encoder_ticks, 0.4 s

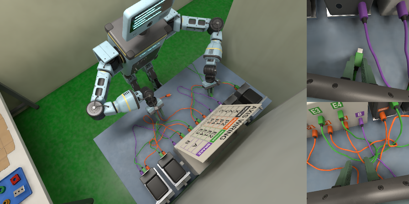R joints 108 53 -94 130 48 -80 82, 489 -208 134, 57 0 -82, 0 -100 0, 31. L joints 110 48 -114 102 57 -43 51, 571 234 16, 47 -17 -87, -34 -94 0, 17. Torso joints 438. Base. Camera 808 -450 1198, -37 23 -90, 65 76 -7
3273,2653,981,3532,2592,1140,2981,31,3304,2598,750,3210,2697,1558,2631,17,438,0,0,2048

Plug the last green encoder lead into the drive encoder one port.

3274,2654,981,3533,2593,1140,2981,31,3363,2613,753,3267,2729,1507,2648,0,438,0,0,2048
